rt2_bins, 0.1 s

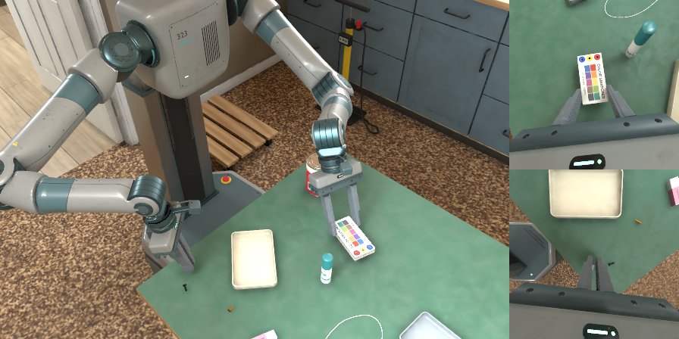R 497 -430 37, 14 13 -98, 62 -79 -2, 9. L 723 -82 40, 37 -15 -92, -38 -93 0, 59. Camera 1122 -782 1019, -51 50 -70, 73 68 -6

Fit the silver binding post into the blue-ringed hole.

0 134 133 140 149 121 139 255 114 115 139 128 129 115 157
